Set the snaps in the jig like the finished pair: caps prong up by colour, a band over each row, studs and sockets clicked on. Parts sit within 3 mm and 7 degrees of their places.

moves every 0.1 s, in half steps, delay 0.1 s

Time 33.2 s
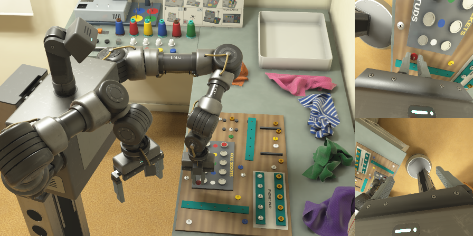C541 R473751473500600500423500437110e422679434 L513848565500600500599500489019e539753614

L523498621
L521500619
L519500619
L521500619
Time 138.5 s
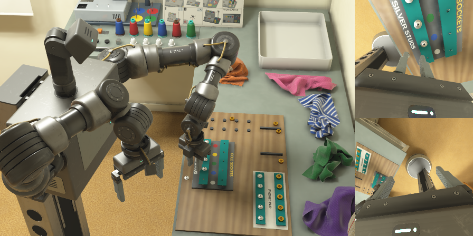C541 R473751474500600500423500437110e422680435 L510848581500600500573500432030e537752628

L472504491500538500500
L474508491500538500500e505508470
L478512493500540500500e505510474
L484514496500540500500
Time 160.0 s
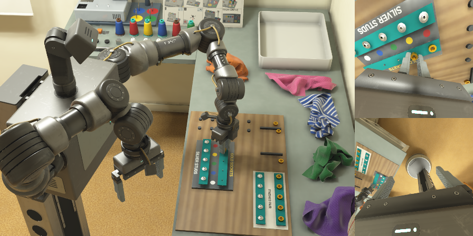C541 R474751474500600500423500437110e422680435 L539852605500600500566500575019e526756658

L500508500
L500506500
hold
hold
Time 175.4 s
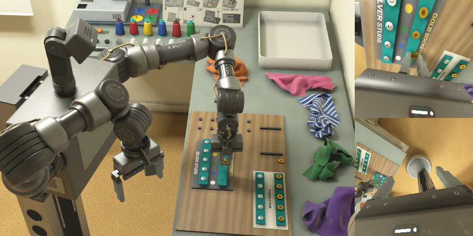C541 R473751474500600500423500437110e422679435 L538846581500600500600500498017e535751636

hold
hold
hold
L502516504
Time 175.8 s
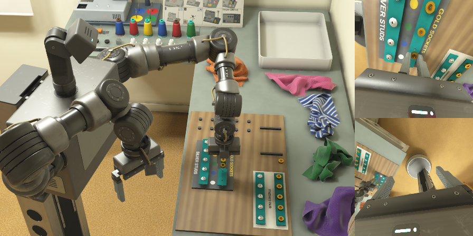C541 R474751474500600500423500437110e422679434 L536847580500600500600500498018e536752634

L502532508
L502532508
L500520504
L500512500
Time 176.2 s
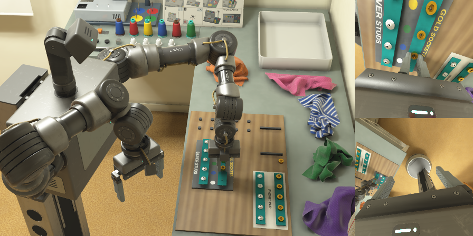C541 R474751474500600500423500437110e422679434 L536852581500600500600500498018e536755634

L498510498
L500508498
hold
L500502500
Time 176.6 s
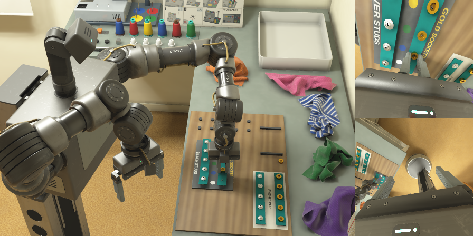C541 R473751474500600500423500437110e422679434 L536854581500600500600500497018e536756634

L500502500
hold
hold
L500502500500500500510
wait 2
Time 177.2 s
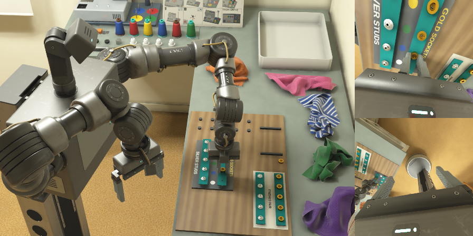C541 R473751474500600500423500437110e422679434 L536854581500600500600500498018e536756634

hold
L502490500
L504476502
L522468507500500500504
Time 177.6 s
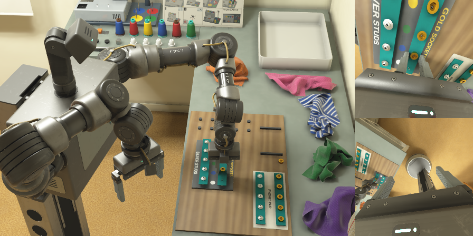C541 R474751474500600500423500437110e422679434 L536854581500600500600500497028e536756634

L548472515
L575480522500502500500
L591492527500504500500
L601496529
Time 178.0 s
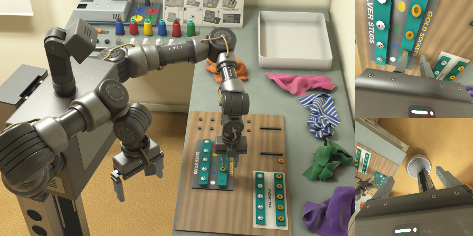C541 R473751474500600500423500437110e422679434 L544848583500600500600500497032e535753636

L603500529500504500500e504492490
L601498529500504498500e505492478
L601500529500504498500e507496468
L601500529500504498500
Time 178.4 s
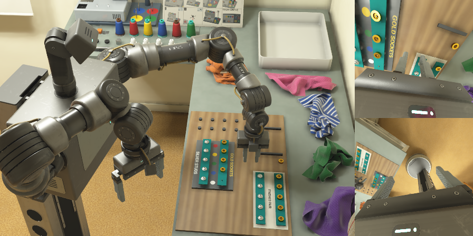C541 R474751474500600500423500437110e422680435 L564848589499600500600501494032e536752635

L601502529500504498500
L591508527500504500500
L579512522500504500500
L560516516500504498500
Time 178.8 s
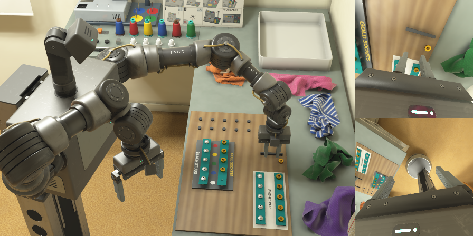C541 R474751474500600500423500437110e422679434 L584848594499600500600501492032e538753625

L534518509502504498500
L516516504
hold
hold
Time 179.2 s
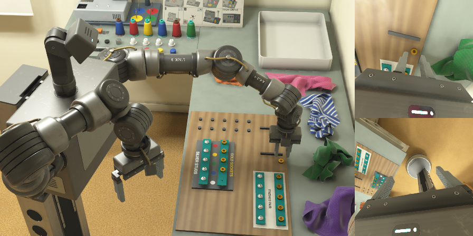C541 R474751474500600500423500437110e422679435 L593851597500600500599500489032e538758616

hold
L498518500
L498534500
L498540500
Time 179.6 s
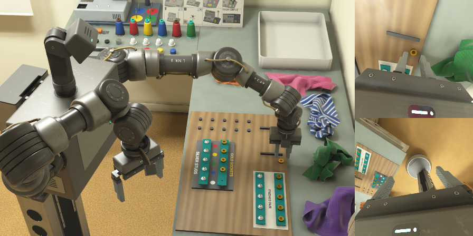C541 R473751474500600500423500437110e422679434 L592854597500600500599500489032e538759616

L500530500
L500520502
L498512502
L500506500
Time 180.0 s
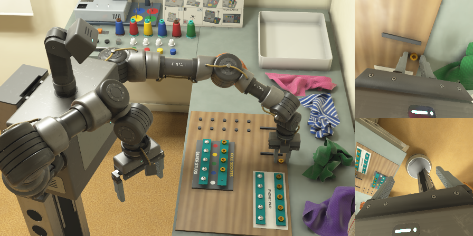C541 R474751474500600500423500437110e422679434 L592859597500600500599500489032e538764614

hold
hold
hold
L500498500498500500483
hold
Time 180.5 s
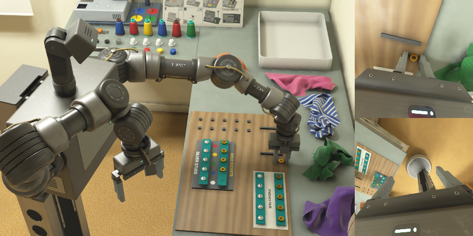C541 R474751474500600500423500437110e422679434 L592860597500600500599500489032e538764613

L500500500500500500500
hold
hold
hold
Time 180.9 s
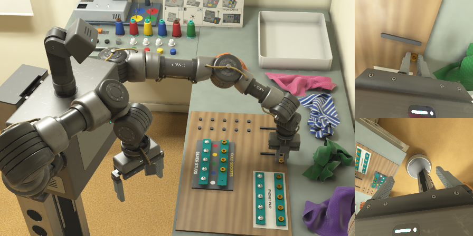C541 R473751474500600500423500437110e422679434 L593860597500600500599500489019e538764613

hold
hold
L498482500
L496460498
L482436491
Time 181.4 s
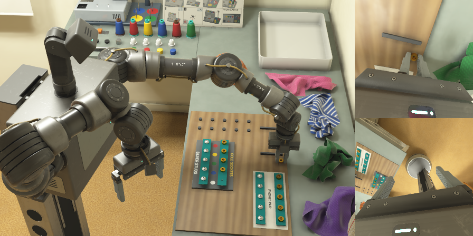C541 R474751474500600500423500437110e422679434 L592858597500600500599500489019e538764614

L460428483
L429440468e494440566
L405464457
L391486449
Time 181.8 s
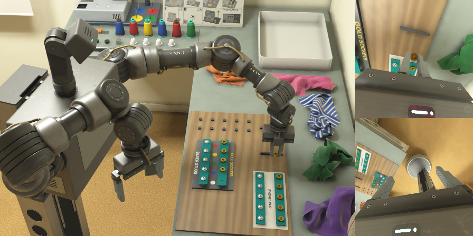C541 R473751474500600500423500437110e422680435 L583846592501600500599499489019e538753624

L389496447
L389500447
L388502445
L388502445e502502486
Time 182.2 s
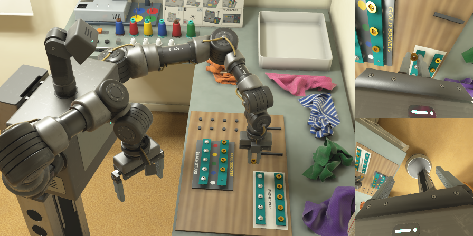C541 R474751474500600500423500437110e422680435 L561845582501600500599499489019e536750631

L387502447e505500476
L403502453
L421506460
L445512472
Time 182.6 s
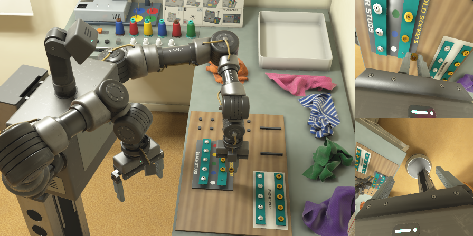C541 R473751474500600500423500437110e422680435 L541845572500600500599500489019e537751628

L466512485
L484508494
hold
hold
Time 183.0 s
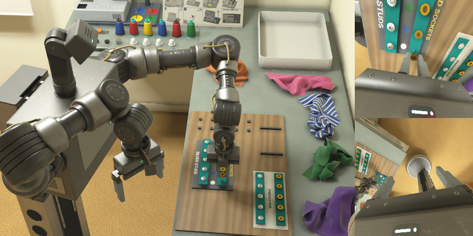C541 R474751474500600500423500437110e422680435 L535847569500600500599500489019e538753624

hold
L502516504
L502530508
L502532508
L500520504
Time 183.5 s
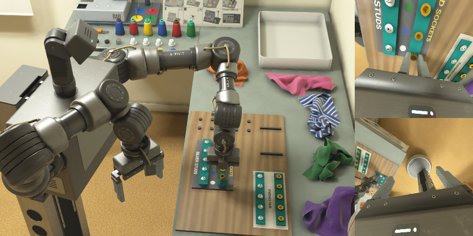C541 R473751474500600500423500437110e422680435 L535851570500600500599500489019e538755624

L500512500
L498510500
L500508500
L500506500
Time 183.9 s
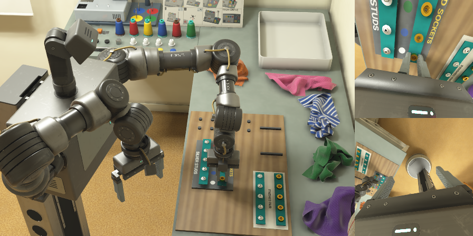C541 R473751474500600500423500437110e422680435 L535853570500600500599500489019e538757624

hold
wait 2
L500500500500500500510
L500500500500500500509
hold
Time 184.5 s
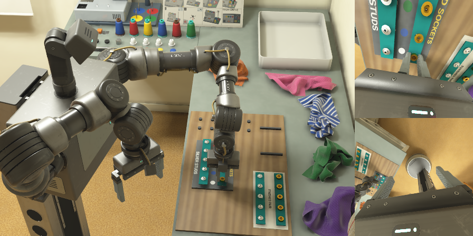C541 R473751474500600500423500437110e422680435 L535854570500600500599500489019e538758624

hold
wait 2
L500490500
L500476500
L500470500
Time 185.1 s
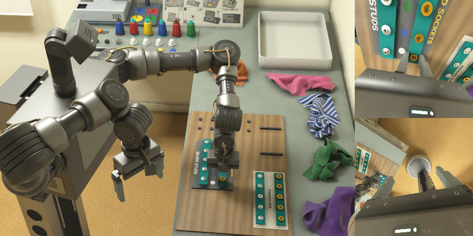C541 R473751474500600500423500437110e422680435 L535853570500600500599500489028e538758624

L498480500
L500494500500500500473
L500504500
L500508500
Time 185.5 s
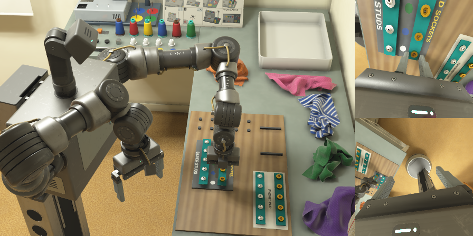C541 R473751474500600500423500437110e422680435 L535849570500600500599500489028e538755625

L500506500
L500504500
L500508500
L500514500
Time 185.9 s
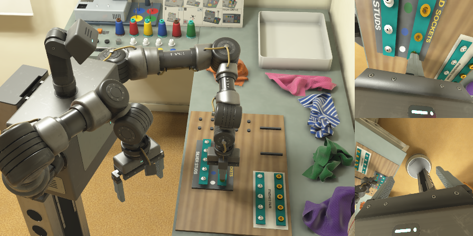C541 R474751474500600500423500437110e422680435 L535850570500600500599500489000e538756625

L500520500
L500520500
L498524500
L500526500e500512496
